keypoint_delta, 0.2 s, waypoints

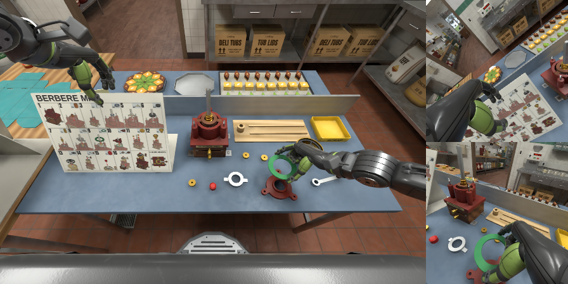R 231 500 261, -46 89 -5, -14 -2 99, 59, tips 15 -3 124, 15 97 126, 6 45 63, -10 43 56, -22 42 50. L -274 273 349, 0 100 0, 0 0 -100, 42, tips 15 -18 125, 24 -75 126, 6 -75 125, -9 -40 66, -21 -39 60. Base. Head 0 54. Camera 616, 0 81 58, 100 0 0

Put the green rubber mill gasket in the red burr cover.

R514539476496499518504499489t500512501i500488501m500500500r500499500l501500500 L500500500t500499500i500500500m500500500r500500500l500500500 B500500500
